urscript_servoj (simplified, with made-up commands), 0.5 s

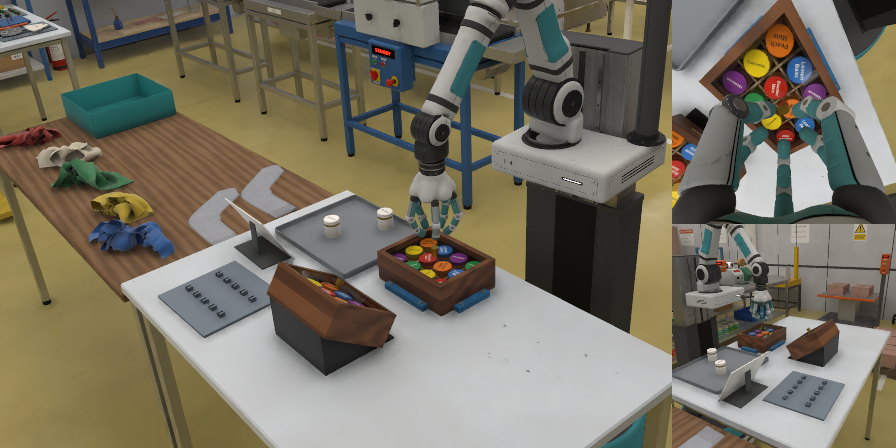R joints 7 12 131 -1 37 -90, 445 -51 153, 0 -1 -100, 11 99 -1, 42, tips 0 -30 146, 28 -9 146, 17 23 146, -17 23 146, -28 -9 146. Torso joints 758. Base. Camera 1601 1039 1044, -55 -69 -48, -74 66 -10
servoj([0.1277, 0.2060, 2.2853, -0.0162, 0.6434, -1.5778])
rq_move(187)
set_thumb([0.000, -0.030, 0.146])
set_index([0.028, -0.009, 0.146])
set_middle([0.017, 0.023, 0.146])
set_ring([-0.017, 0.023, 0.146])
set_little([-0.028, -0.009, 0.146])
set_torso([0.758])
set_base([0.000, 0.000, 0.0000])

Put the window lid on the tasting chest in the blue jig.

servoj([0.1340, 0.0657, 2.2387, -0.0022, 0.8396, -1.5955])
rq_move(174)
set_thumb([0.000, -0.033, 0.146])
set_index([0.031, -0.010, 0.147])
set_middle([0.020, 0.027, 0.146])
set_ring([-0.020, 0.026, 0.146])
set_little([-0.031, -0.010, 0.147])
set_base([0.000, 0.000, 0.0001])
